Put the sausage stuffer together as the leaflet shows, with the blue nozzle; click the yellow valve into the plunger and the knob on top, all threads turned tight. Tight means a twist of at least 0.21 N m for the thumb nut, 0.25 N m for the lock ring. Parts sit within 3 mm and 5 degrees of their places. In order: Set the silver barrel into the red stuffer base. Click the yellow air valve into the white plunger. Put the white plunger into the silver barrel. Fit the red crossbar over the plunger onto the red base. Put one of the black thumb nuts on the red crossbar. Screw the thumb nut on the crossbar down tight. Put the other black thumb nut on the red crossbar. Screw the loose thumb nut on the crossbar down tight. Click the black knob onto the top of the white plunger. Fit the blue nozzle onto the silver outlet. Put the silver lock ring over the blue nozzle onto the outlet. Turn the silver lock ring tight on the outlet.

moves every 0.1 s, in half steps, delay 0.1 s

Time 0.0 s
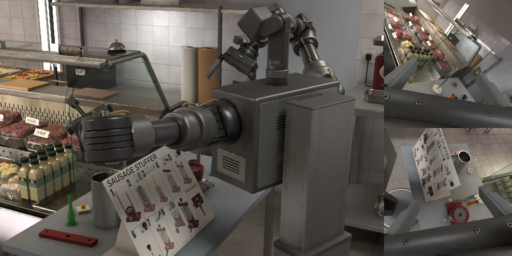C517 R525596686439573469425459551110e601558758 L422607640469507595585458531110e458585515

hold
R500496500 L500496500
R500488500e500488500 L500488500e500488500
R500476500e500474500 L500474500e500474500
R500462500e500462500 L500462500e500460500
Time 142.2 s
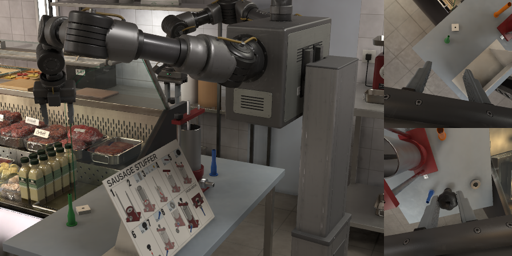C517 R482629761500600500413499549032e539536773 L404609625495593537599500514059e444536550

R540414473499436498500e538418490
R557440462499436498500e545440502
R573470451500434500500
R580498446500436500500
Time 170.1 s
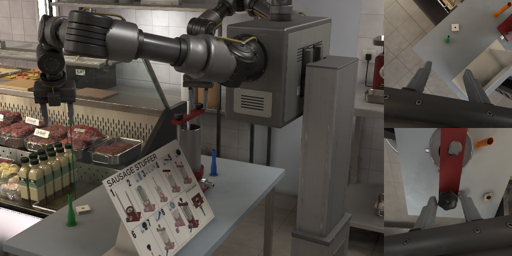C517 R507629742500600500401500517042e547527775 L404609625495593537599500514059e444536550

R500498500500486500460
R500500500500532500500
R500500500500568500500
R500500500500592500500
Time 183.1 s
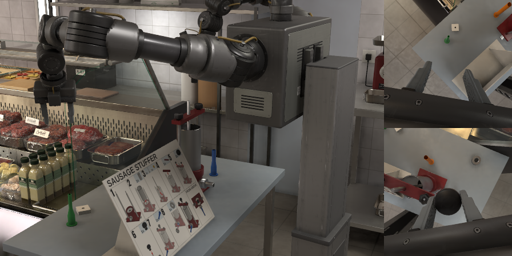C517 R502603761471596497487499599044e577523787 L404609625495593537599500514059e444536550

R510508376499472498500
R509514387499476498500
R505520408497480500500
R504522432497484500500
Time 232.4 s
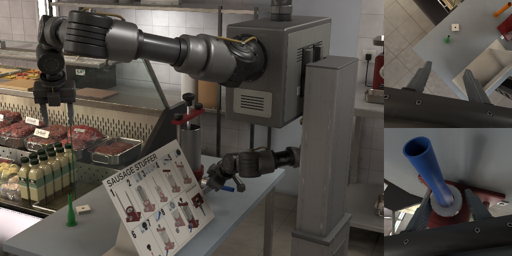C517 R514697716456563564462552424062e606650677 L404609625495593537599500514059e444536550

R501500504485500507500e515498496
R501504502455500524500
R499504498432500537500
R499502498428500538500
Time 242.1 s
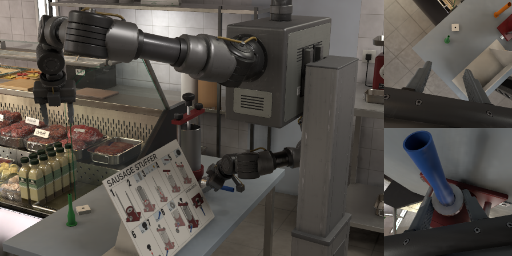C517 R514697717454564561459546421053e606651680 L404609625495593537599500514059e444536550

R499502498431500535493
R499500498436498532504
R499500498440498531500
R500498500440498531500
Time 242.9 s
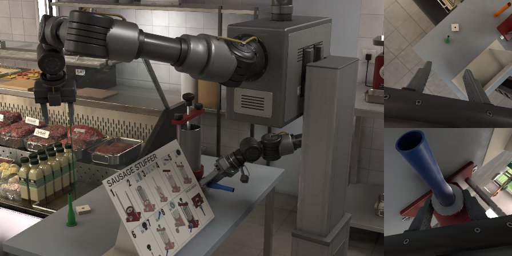C517 R513697716422563499460450423053e631646720 L405609625495593537599500514059e444536550

R503496500445498527500
R504498502473500514510
R504498502503500497509
R504500502535500482500
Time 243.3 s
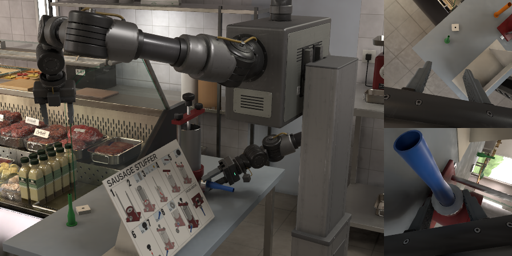C517 R512697716412544479473420447053e632644727 L404609625495593537599500514059e444536550

R504502502562500468500
R501502502574500464500
R501502502571500463500
R500500500565500466500
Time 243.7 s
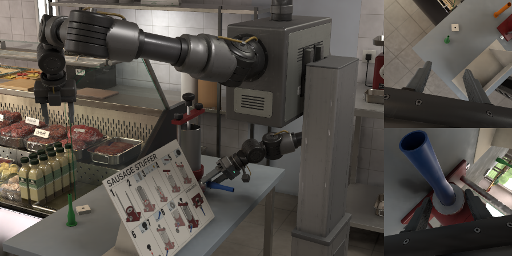C517 R513697716421561497462447425062e632645721 L405608626495593537599500514059e444536550

R501502502563502467500e452526390
R501502502562502468500
R504504502562502468500
R504502502565502466500
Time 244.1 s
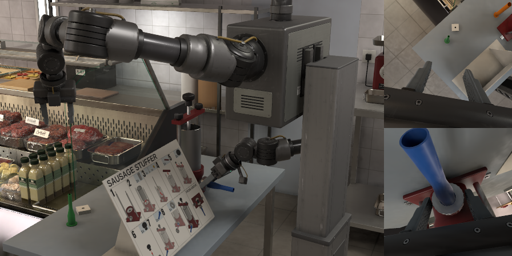C517 R513697717434572522455486412062e624650701 L404609625495593537599500514059e444536550

R503502503575502460500
R503500503574502461500
R501496502559500468500
R501496502532500482486
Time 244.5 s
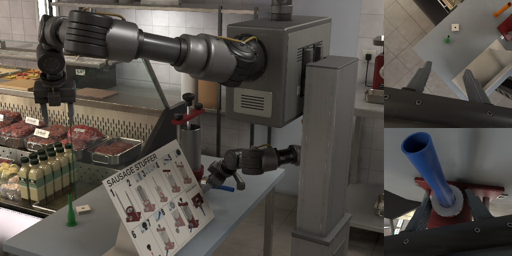C517 R513697717453566558459542419062e607651682 L404609625495593537599500514059e444536550

R501498502502502499500e498494478
R503502503470502517500e533496496
R500502500441502532500
R497502497428500538500
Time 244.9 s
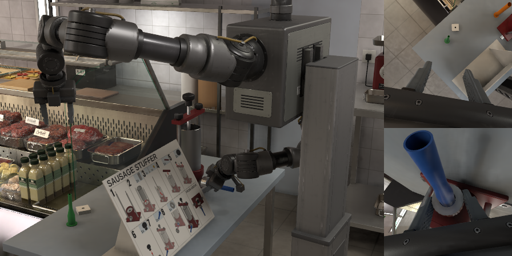C517 R513697717455564562460548422053e605650677 L404609625495593537599500514059e444536550

R499500498429500537500
R499498498437500533493
R499498498440500531504
R500498500441498532500
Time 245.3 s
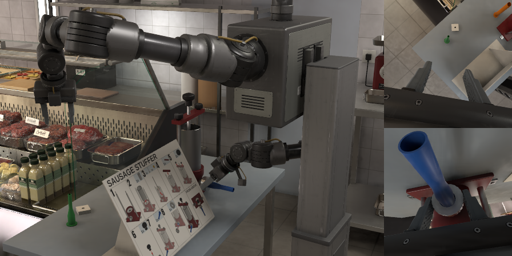C517 R513697717438573530454497411053e621650693 L405609625495593537599500514059e444536550

R500496500441498532500
R500496500435498534500
R502496499426498536500
R503496500425498538500
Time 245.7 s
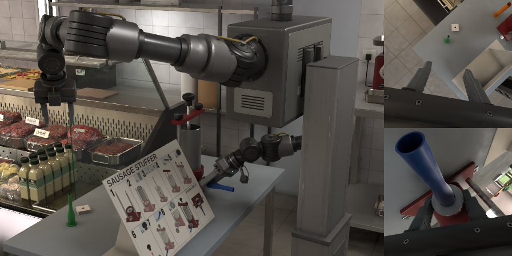C517 R512697716423564501459453422053e631647714 L405609625495593537599500514059e444536550

R504496502440498528500
R504496502469500515510
R505498503497500500509
R504500502527500486500
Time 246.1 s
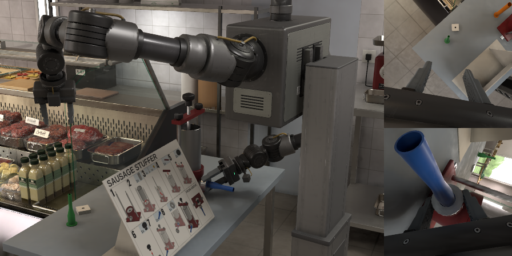C517 R512697716412543479473419447056e632645722 L404609625495593537599500514059e444536550

R503502500557500472500
R500502500574500464500
R501502502572500462500e481520425
R500502500566502464500
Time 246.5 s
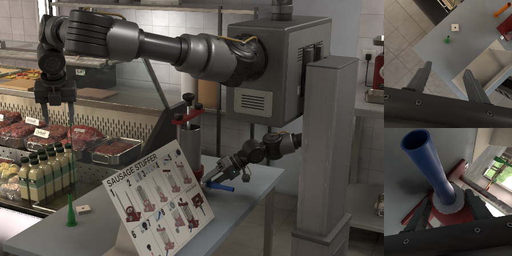C517 R513697717420560495463444426063e632646717 L405608626495593537599500514059e444536550

R501502502563502467500
R503502500562500468500
R504502502559500468500
R501502502563502467500
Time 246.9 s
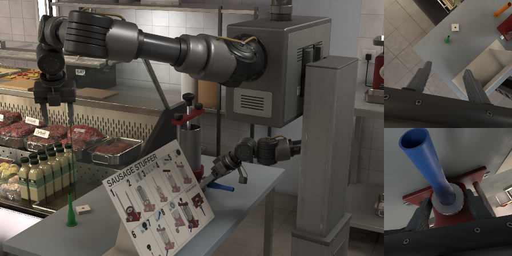C517 R513697717435572525455490411062e624650697 L404609625495593537599500514059e444536550

R503502503572502462500
R503502503577502458500e406498419
R504498502563502467500e423500459
R501496502539502479486
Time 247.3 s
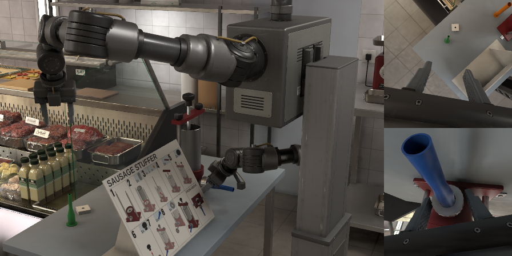C517 R513698717452567557459540418062e608651679 L404609625495593537599500514059e444536550

R500498503507502497500
R500500503477502513500e524498504
R501502502446500528500
R499502498428500538500
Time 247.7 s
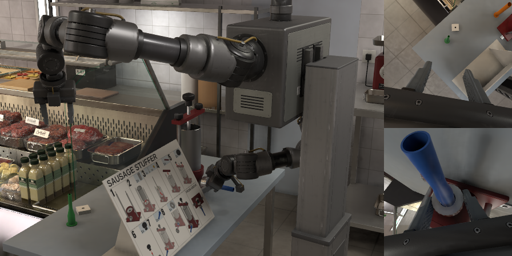C517 R513697717456563564460550423053e604651677 L404609625495593537599500514059e444536550

R499500498429500537500
R499500498435500534493
R499498498440498531504
R500498500440498531500
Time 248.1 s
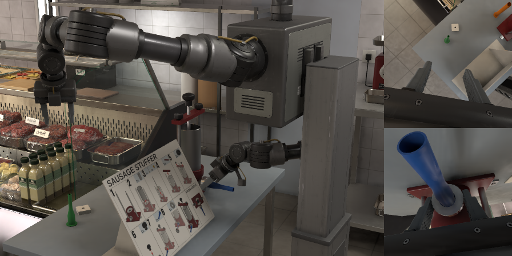C517 R513697717439573532454500411053e620651693 L405609625495593537599500514059e444536550

R500498500440498531500
R502496499437498533500
R502496499428498538500
R503496500425498538500
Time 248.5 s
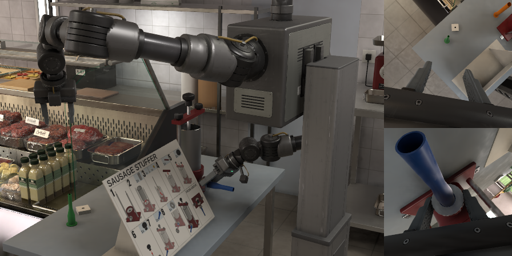C517 R512697716426567506458460419053e631647714 L405609625495593537599500514059e444536550

R504496499437500530500
R504496502458500521500
R504496502479500509500
R505498503
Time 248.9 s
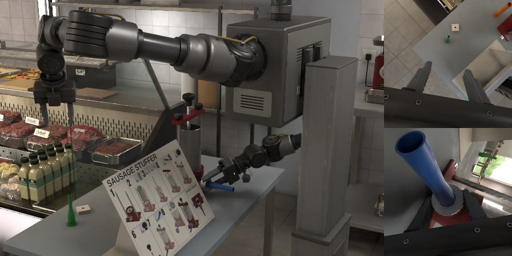C517 R512697716412543479473419447053e632645723 L404609625495593537599500514059e444536550

hold
hold
R505498503500500500510
R505498503511500494509
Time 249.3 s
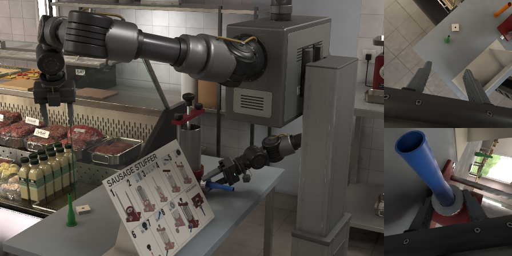C517 R512697716412541478474418450053e632645723 L404609625495593537599500514059e444536550

R505500503527500486500
R503502500551500474500
R500502500569500465500
R500500500572500462500
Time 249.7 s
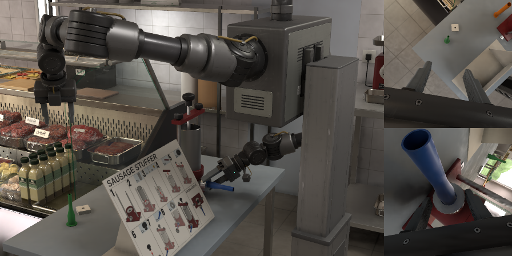C517 R513697717417555489465435432062e632645721 L405608626495593537599500514059e444536550

R500502500569502465500
R500502500563502467500
R503502500563500467500
R504502502562500468500
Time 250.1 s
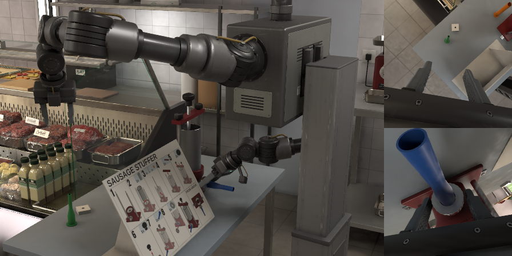C517 R512697717432571519455481413062e628649704 L404609625495593537599500514059e444536550

R504504502565502466500
R503502503572502462500
R503500503577502458500e405498415
R504498502565502466500e421500453
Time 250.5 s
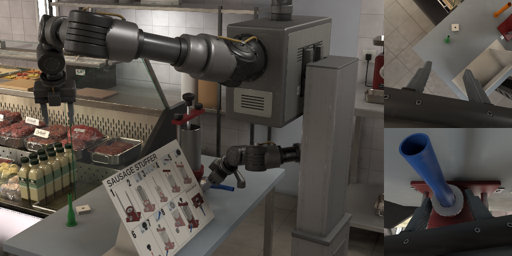C517 R513697717446570546456524413062e613651683 L404609625495593537599500514059e444536550

R504496502545502476486e446502484
R503498503513502494500e483500495
R500500503483500508500e516498497
R498504501450500525500
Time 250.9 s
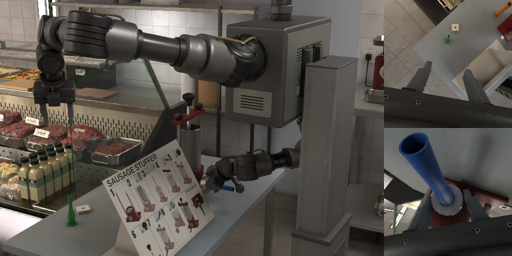C517 R513697717457561566462554425053e603651678 L404609625495593537599500514059e444536550

R497502500431500535500
R497502500426500539500
R497500500432500534493
R497500500438498532504
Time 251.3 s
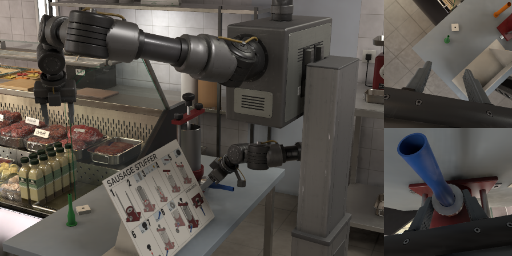C517 R513697717444572541454515412054e616651687 L405609625495593537599500514059e444536550

R498498501440498531500
R500498500438498532500
R500498500438498532500
R502498499431500535500
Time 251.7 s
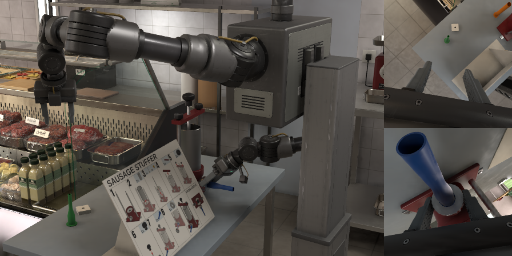C517 R512697716426567508457463418053e629648709 L405609625495593537599500514059e444536550

R502496499423500539500
R503496500431500533500
R503498500449500523500
R504498502473500511500
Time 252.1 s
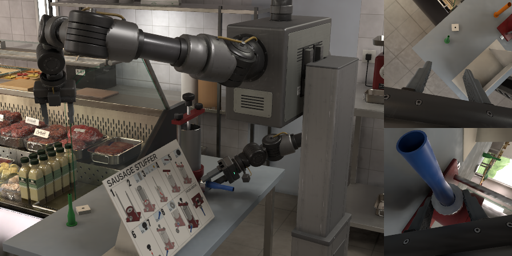C517 R512697716413546481471423444054e632645722 L404609625495593537599500514059e444536550

R504498502487500506500
hold
hold
R501500502500500500500
hold
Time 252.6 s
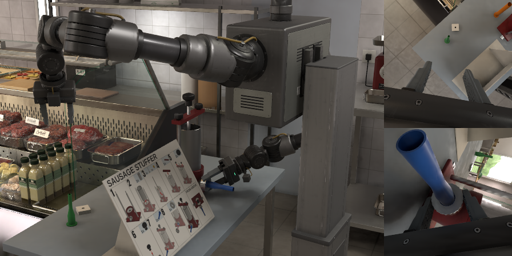C517 R512696716412542478474418449053e632645724 L404609625495593537599500514059e444536550

hold
hold
hold
R503500500511500494510
R506502501527500486509
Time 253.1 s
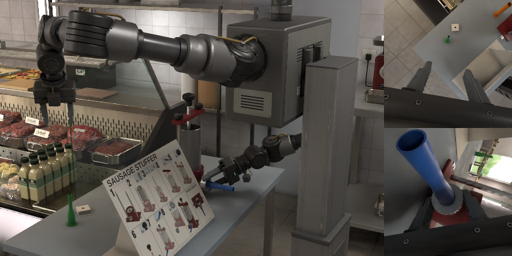C517 R512696716412542478474418449053e632645723 L404609625495593537599500514059e444536550

R503502500551500474500
R500502500568502466500
R500500500574502464500
R503502500569500465500
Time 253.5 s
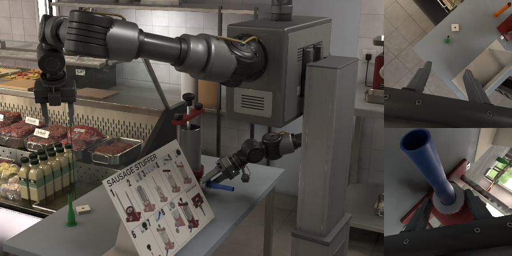C517 R513697717421561497461447425062e632646719 L404609626495593537599500514059e444536550

R503500500559500468500
R503502500544500475500
R503502500526502484486
R501502502507502497500
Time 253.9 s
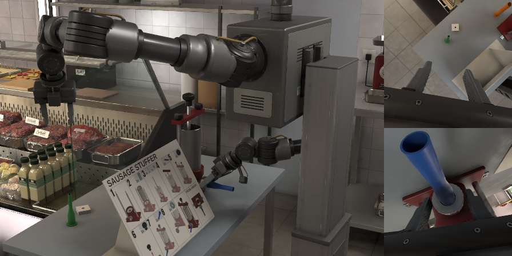C517 R513697717434572521455485412062e627649701 L404609625495593537599500514059e444536550

R500500500486502509500
R498500501468500518500
R498498501455500524500
R501496502449500526493
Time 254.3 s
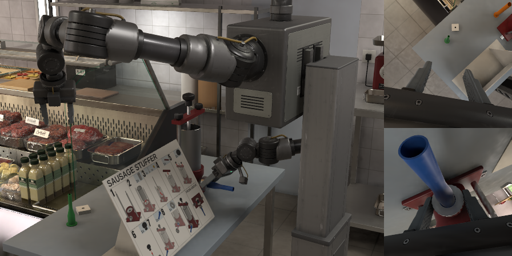C517 R513697716431571517456477413054e627649703 L404609625495593537599500514059e444536550

R501496502447500527500
R503498500448502524500
R503498500455500521500
R503498500470500514500
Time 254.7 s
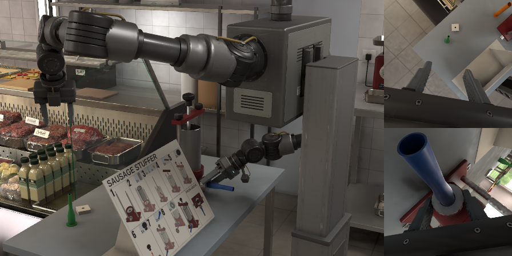C517 R513697716419558492464440429054e632646716 L404609625495593537599500514059e444536550

R503500500483500508500
R503500500490500503500
R503500500491500502500
R503500500493500503500
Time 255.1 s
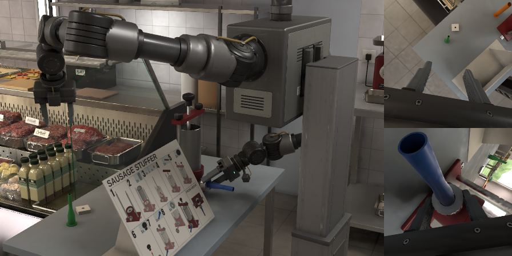C517 R513697716416553487467431435053e632645720 L404609625495593537599500514059e444536550

R503500500493500503500
hold
hold
R503500500493500503492
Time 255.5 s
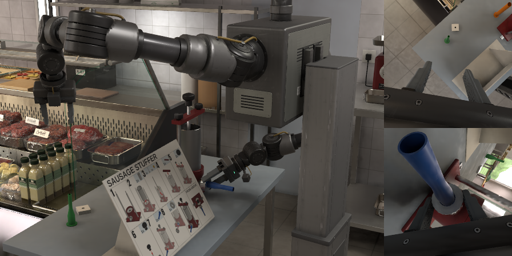C517 R513697716415551485468429438053e632645720 L404609625495593537599500514059e444536550

R501500502485502507500
R501500502481502508500
R503498503483502508500
hold
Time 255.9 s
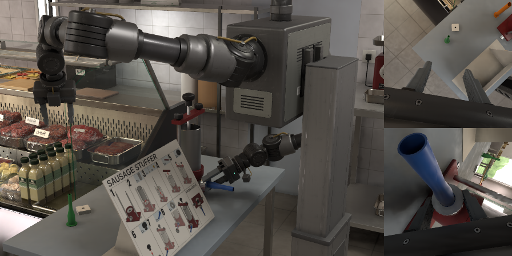C517 R512697716414547482470424443053e632645721 L404609625495593537599500514059e444536550

hold
hold
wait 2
R503500503496500501510
R503500503496500501509
